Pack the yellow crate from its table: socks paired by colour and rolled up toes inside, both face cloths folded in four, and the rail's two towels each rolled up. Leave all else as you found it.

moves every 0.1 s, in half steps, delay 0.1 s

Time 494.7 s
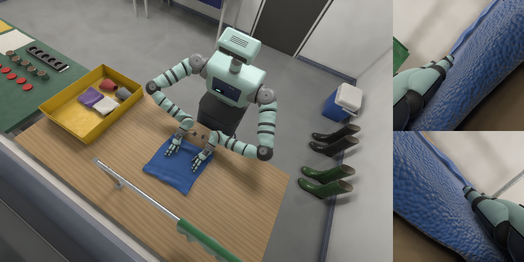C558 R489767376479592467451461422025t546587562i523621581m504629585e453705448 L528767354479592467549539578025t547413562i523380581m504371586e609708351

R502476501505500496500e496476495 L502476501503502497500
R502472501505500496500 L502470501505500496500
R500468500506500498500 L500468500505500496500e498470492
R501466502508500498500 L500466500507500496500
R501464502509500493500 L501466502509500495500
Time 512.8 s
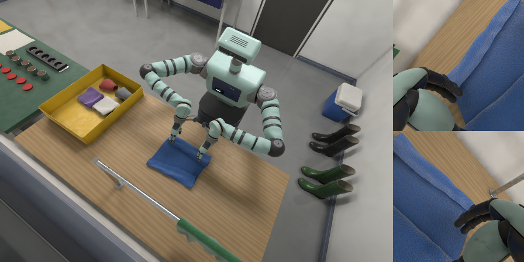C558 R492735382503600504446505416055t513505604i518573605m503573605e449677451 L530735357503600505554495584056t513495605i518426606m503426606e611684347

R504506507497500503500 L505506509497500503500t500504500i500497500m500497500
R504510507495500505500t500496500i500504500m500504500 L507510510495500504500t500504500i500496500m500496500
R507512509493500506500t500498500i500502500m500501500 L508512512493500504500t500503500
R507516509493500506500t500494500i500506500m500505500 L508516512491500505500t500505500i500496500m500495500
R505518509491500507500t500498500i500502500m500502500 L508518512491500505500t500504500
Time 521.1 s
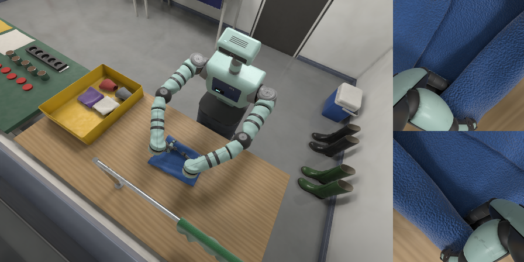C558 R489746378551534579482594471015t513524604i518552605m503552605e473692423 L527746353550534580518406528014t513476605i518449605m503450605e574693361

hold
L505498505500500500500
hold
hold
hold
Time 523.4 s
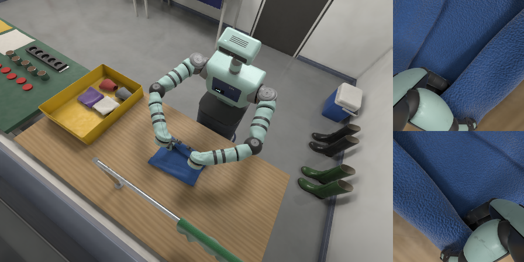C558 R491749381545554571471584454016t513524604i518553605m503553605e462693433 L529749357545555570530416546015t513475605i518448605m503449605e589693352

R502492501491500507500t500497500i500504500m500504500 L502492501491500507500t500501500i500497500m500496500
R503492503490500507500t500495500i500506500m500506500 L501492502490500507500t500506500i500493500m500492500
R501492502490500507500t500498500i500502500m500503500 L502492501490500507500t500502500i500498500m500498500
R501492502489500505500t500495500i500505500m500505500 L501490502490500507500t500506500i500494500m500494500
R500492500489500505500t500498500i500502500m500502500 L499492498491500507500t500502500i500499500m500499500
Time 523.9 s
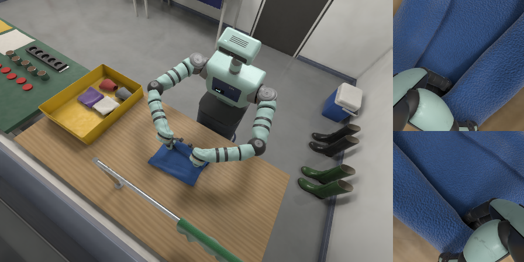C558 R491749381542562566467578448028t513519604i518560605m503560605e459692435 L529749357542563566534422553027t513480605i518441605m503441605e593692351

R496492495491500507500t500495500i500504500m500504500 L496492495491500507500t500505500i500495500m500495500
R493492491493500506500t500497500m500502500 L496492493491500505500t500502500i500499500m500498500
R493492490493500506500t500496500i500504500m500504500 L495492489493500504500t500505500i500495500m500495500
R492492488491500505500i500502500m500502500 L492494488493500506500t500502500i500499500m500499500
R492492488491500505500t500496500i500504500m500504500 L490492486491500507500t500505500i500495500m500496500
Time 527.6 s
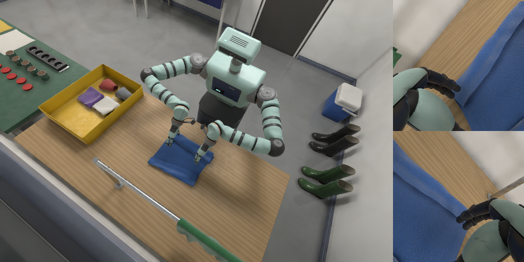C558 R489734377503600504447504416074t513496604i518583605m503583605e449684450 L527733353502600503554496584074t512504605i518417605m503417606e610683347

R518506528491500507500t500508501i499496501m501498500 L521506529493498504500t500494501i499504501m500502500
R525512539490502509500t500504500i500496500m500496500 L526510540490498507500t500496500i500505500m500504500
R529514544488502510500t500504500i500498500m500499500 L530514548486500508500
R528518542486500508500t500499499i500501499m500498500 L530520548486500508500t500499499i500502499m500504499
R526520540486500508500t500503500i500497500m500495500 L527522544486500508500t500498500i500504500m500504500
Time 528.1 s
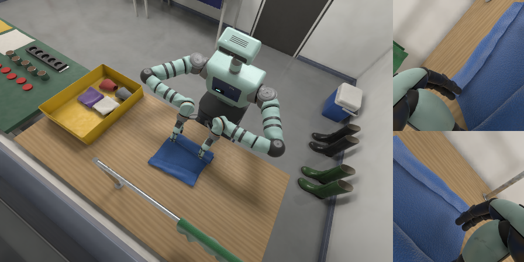C558 R494738386495600492446491416066t513501605i518579606m504580605e448687452 L533738363495600492553509584065t513499605i518422605m504421605e611686347

R522522535486500510500t500504500i500496500 L523522537486500508500t500496500i500505500m500505500
R518522528486500510500t500505500i500495500m500495500 L519522530486500508500t500496500i500505500m500505500
R513524517488500510500t500504500i500496500m500495500 L514524521488500508500i500505500m500505500
R509524510490500507500t500504500i500496500m500495500 L508526512490500507500t500497500m500504500
R504526507493500504500t499500500i500499500m500499500 L504526507t500496500
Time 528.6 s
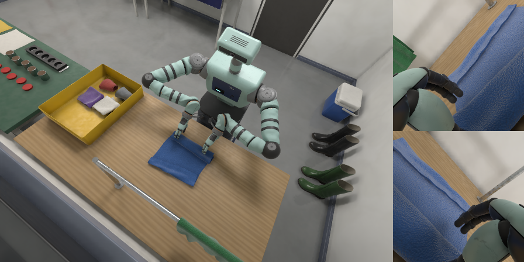C558 R498744392488597481448477418055t513506605i518574605m504573605e449694451 L537744369488597481552523582054t513495605i518429605m504428605e610692348

R501526504t500505500i500497500m500499500 L503526503t500496500i500503500
R502526501t500501500i500498500m500499500 L502526501t500499500i500501500
R502524501t500503500m500498500 L501524502t500498500i500502500m500502500
R501518502t500509499i500494499m500495499 L501518502t500499500i500499500m500501500
R501514502t500502500i500498500m500497500 L501512502499500502500t500498500i500502500m500503500
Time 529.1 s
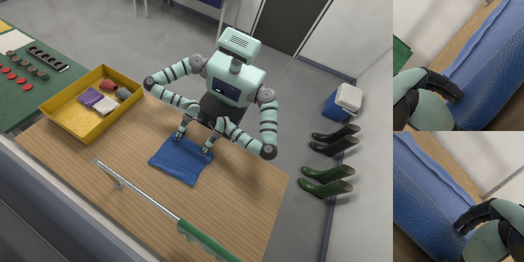C558 R498752392486597479448475419046t513511605i518570605m504569605e450701452 L537752370487597479552524582048t513491605i518431605m504430605e610700349

R500506500495500504500t500503500i500498500 L501506502495500504500m500501500
R500500500491500507500t500508499i500494500m500496500 L500500500490500507500t500494500i500505500m500502500
R500498500490500507500t501515498i500489499m500494499e505508496 L499498498488500508500t500496500m500504500
R499498498488500508500t501516497i500489499m500493499 L499500498488500508500t500496500i500505500m500505500
R501498498488500508500t501513497i500490498m500493499 L499500498490500507500t500496500m500505500
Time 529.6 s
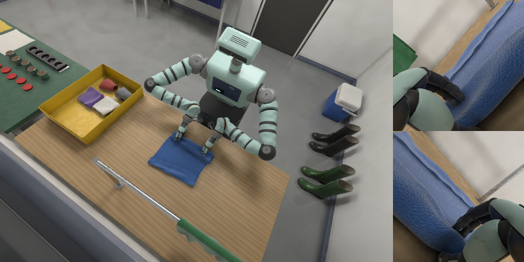C558 R498753391482594472449467420027t513522603i517560605m504564605e451703452 L537753369483595472551533580040t513487605i518436605m504434605e610703350

R499498498488500508500t500509498i500493499m500493499 L499500498488500508500t500496500i500503500m500501500e504524507
R499498498490500507500t500506499i500494499m500494500 L499502498488500508500t501489498i500507499m500503499
R499498498490500507500t500505499i500495499m500495499 L499502498488500508500t501484496i500511497m500506498e507530509
R499498498488500508500t500506499i500494499m500495500 L498500499488500508500t501485496i500511497
R499498498488500508500t500507498i500493498m500495499 L499498498488500510500t500489497i500508498m500506499e509526510
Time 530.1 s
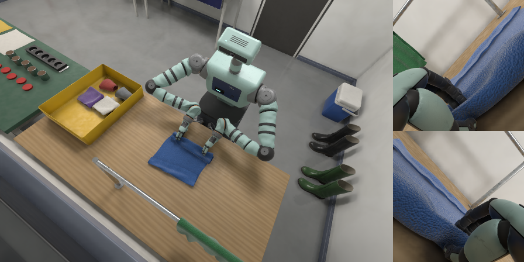C558 R497753390475589461452454425010t514532602i518553604m504555604e452708453 L536753368476589461548545575015t514471602i518448603m504442604e611711352

R500498500488500508500e507522509 L499498498488500510500t500494499
R500498500488500508500t500508498i499492498m500496499 L500498500488500508500t500495499i500505499m500504500e507522509
R498500499488500508500m500496499e505524511 L500500500488500508500t500495499
R499500498490500507500 L499500498490500507500t500494499i500506499m500503500e507518509
R500498500493500506500t500508497i500491497m500495499 L499498498493500504500m500503500
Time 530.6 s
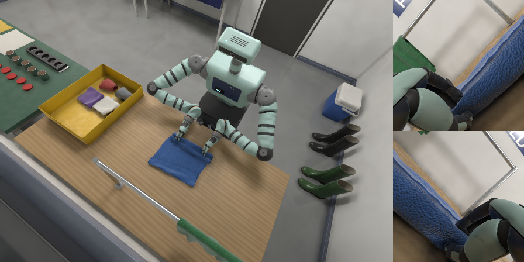C558 R496753389470583453455444430008t514533602i517553605m504553604e453713455 L536753367470583453544556570008t514468602i518449603m504446604e613716354

Lt500494498i499507498m500503499
Ri500490497 L501498502t500493498i499508498m500504499
Rt501509497m500495498
Li500508498
Lt500492497i500509497m500503499
L500498500t500491497
Ri500490497 Lm500503499
L500498500
Li499509497m500503499
hold
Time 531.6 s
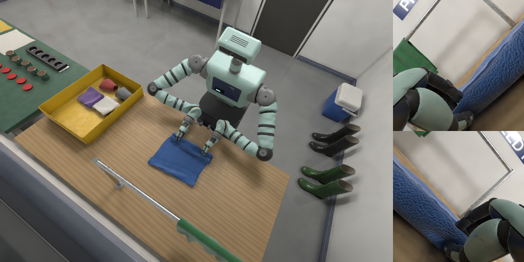C558 R496753389468581451456442431007t514533602i518552605m503552605e454714455 L535753366469582451544558569006t514468602i518450605m504449604e613717355

hold
R500498500505500496500 L502498501503500497500m500503499
R500496500510500493500 L502496501509500495500
R502492501512500490500 L502492501512500492500t500490497
R502488501514500490500 L502490501516500489500i500510497m500503499
R502488501516500489500t500510496m500495498 L501488504518500489500
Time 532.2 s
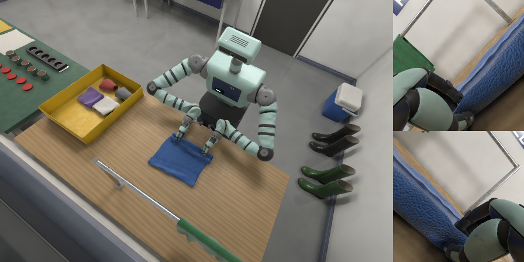C558 R496753389473587458453450427007t514532603i518552605m503552605e452712455 L536753367473586457546550573006t514468603i517450605m503449604e614715354

R503488503518500489500 L501486504518500489500m500504499e497474490
R501488504520500488500 L503488503519500486500e497470488
R501486504521500486500 L503488503521500486500t500490496i499509497e497472488
R504486505525500485500t500511496i499491497 L504486505523500485500t500491497e497472490
R505486505527500484500m501496499 L504484505524500483500i499507497
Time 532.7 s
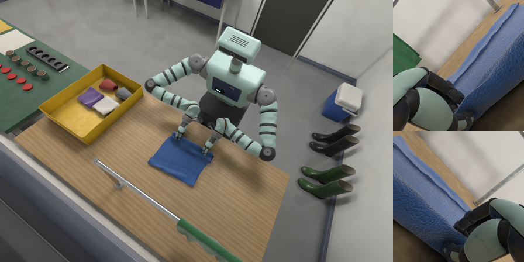C558 R497750390484595475448470420007t514531603i518551605m503551604e450705454 L536751368484595475551530581006t514469603i518451605m503451604e614708351

R506484507524500483500 L504484507526500482500t499492497i500507498m500502500
R507486509524500483500t501512496i500491497 L507486509526500482500
R507486509527500484500m500496499 L507486509525500485500
R505486509527500484500t501513495 L505486509525500485500t500491497
R505486509524500483500 L505486509526500482500t500492498i500505499
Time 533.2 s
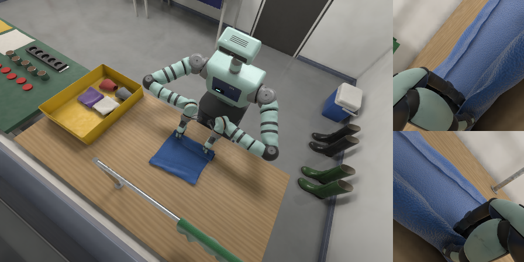C558 R499748393499600499446499416007t514530604i518550605m504550604e449697453 L538748370499600498553502584006t514470604i518452605m503451604e613701349

R504486507524500483500 L505488509526500482500
R505488505526500482500m500496499 L504488505526500482500i499505498
R504492505526500482500t500514495 L503490503524500483500
R503492503527500484500i499492497 L503492503525500485500t499493498
R501494502527500484500 L502496501527500484500i500504499
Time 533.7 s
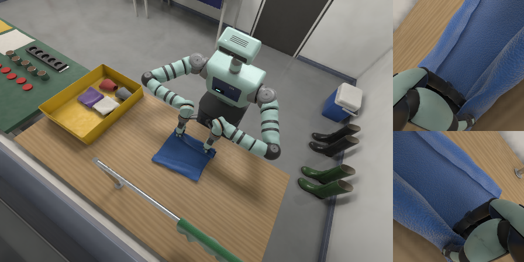C558 R500746395513597521448525419007t514530604i518549604m503549604e449692452 L539745372514597521552475582006t514471604i517453605m503452604e612696348

R499496498526500482500 L499496498526500482500
R496498495526500482500 L496496495526500482500t500492498i500505499
R494498493526500482500i500492498 L494498493528500482500
R493498491526500482500 L493500491528500482500
R492500488528500482500t501516495 L492500488526500482500t500492498i500504499
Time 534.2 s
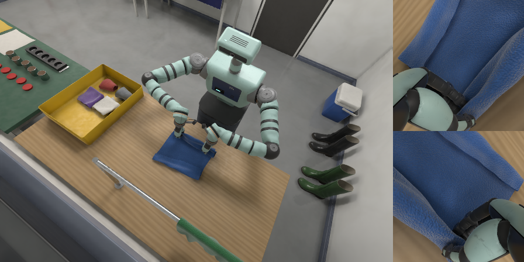C558 R500745394530583547455555430007t513529604i517548604m503548604e450690448 L539745372530583547544444570007t513472605i517453605m503452604e608694348

R492500486528500482500t501516494i500492497 L492500486527500484500t500493498
R492500486526500482500m500496499 L492498486527500484500i500503499m500501500
R490500486526500482500 L492498486526500482500t500494498
R490498486526500482500t501515495i500493498 L490500486526500482500i500503499
R490500486527500484500 L490502486526500482500
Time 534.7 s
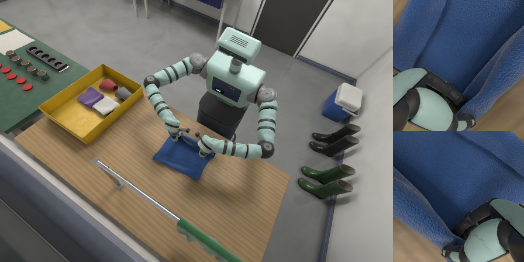C558 R498745391541564565466577446006t513529605i517548604m503548604e454691442 L537745368541564565534423554007t513472605i518453605m503452605e602694349

R490500486527500484500 L492502486526500482500t500492498i500504499
R492500486526500482500 L492500486526500482500m500502500
R492500486521500486500t501515495 L492500486521500486500
R492500488516500489500t500514495i500494498m501498499 L492500488516500489500
R493500490509500495500t500513496i500495499 L493500490t500493498
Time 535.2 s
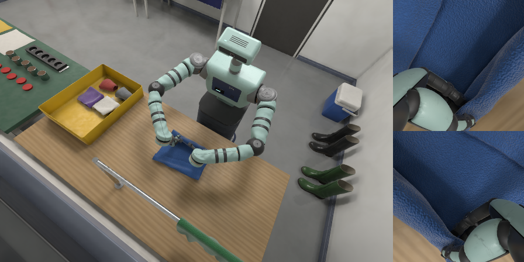C558 R495745386550539578479592467006t514528605i518547604m503547604e462692432 L534745364550539578521408533006t513471605i518453606m503452605e590694352

R493502491 L495500489502500499500t500494499i499503499
R493502491m500498500 L495502489500500500500t500495499m500501500
R493504491t500512496i499495498 L493502491t500496499i500502499
R493504491498500501500 L494502493496500501500
R496502495495500504500t500511497i499496499 L496502493493500504500
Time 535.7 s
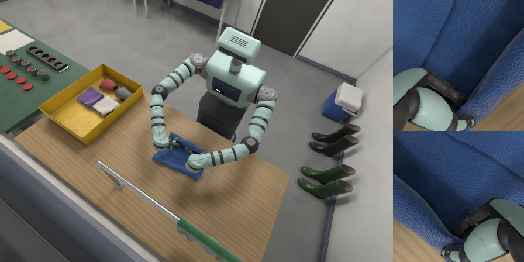C558 R492746383550535579481594471007t513528605i518547605m504548605e467693428 L532746361551534579518406529007t513471605i518453606m503452606e584695355

R499502496491500507500t500510497 L498502494491500507500
R499502496490500507500i500496499m500498499 L499502496490500507500
R498502499490500507500t500509498i500496499 L499504498490500507500t500497499
R498502501491500505500t500508498i500497499m500499500 L500504500491500507500
R500502500493500504500 L501502502493500504500e502512501
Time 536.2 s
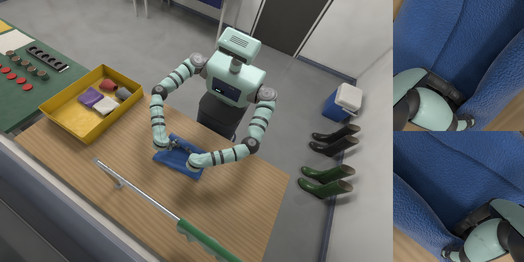C558 R491748381548544576476590464007t513528605i518548605m504548605e465694430 L531748359548544576523410537007t513471605i518452606m503452606e587696354

R500500500495500504500t500507498i500497499 L501500502495500504500
R501498502t500506498i500498499 Lt500496499
Rt500505498 L502498501
Rt500505499
Rt500506498i500497499
Rt500509498i500495499m500497499
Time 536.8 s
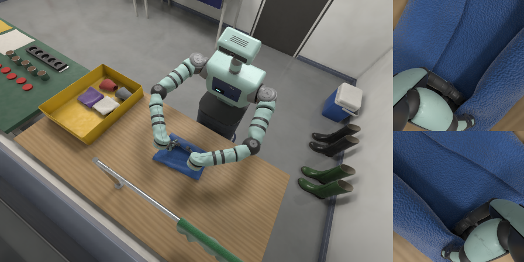C558 R491749381548547575475588461008t513528605i518549605m503548605e465694430 L530749359547547574525412540007t513471605i518452606m503452606e588697354

hold
L503496503
Ri499496499m500498499
Rt500507498i499497499
Rt500506498
Ri500498499
Rt500505499
R503496503498500501500m500499500 L503496503498500501500
R504496505497500503500t499504499i500498500 L501494504496500501500t500497500i500501500m501500500
R502496506495500504500t499501499i500501500m500502500 L501494504495500504500t499500500i500498500m501498500
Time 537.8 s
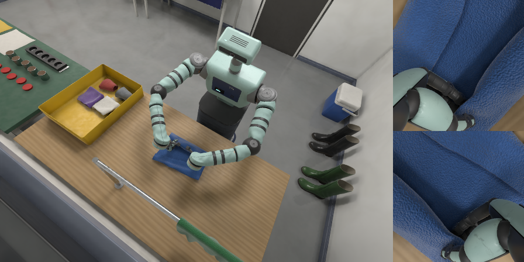C558 R491749381547547574475588460008t513528605i518549605m503548605e465694431 L531749359547547574525412540007t513471605i518452606m503452606e588697354

R501494504493500504500t499500499m500502500 L502494501493500504500t500501500i500497500
R502494501491500505500t499498499i500503499m500505499 L502496501493500504500t500503499i499495499m500496499
R500496500491500507500i500503499 L500494500493500506500t500503499
R500496500491500507500t500497499i500505499m500505499 L500494500491500507500t500504500i500497500m500496500
R501494502491500505500t500497499i500504500m500503500 L500494500491500505500i500497500m500497500
